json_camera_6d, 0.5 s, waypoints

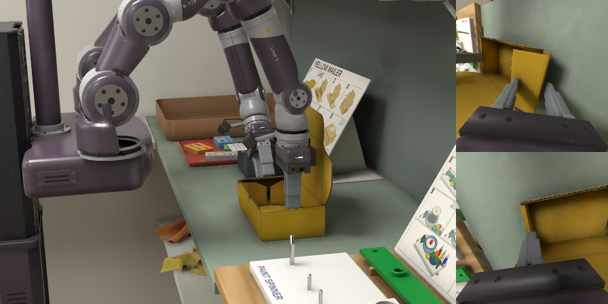R 133 103 1570, 2 97 25, -18 -24 95, 0. L 90 60 1804, 14 88 -44, -12 46 88, 54. Base. Camera 584, -2 -97 -26
{"right": {"position": [0.133, 0.103, 1.570], "rotation": [-0.983, 0.064, -0.173, -0.183, -0.241, 0.953], "gripper": 0.000}, "left": {"position": [0.090, 0.060, 1.804], "rotation": [-0.983, 0.069, -0.167, -0.117, 0.461, 0.880], "gripper": 0.054}, "base": [0.000, 0.000, 0.000]}

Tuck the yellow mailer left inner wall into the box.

{"right": {"position": [0.133, 0.113, 1.571], "rotation": [-0.983, 0.060, -0.174, -0.184, -0.244, 0.952], "gripper": 0.000}, "left": {"position": [0.097, 0.059, 1.775], "rotation": [-0.984, 0.060, -0.171, -0.164, 0.105, 0.981], "gripper": 0.041}, "base": [0.000, 0.000, 0.000]}
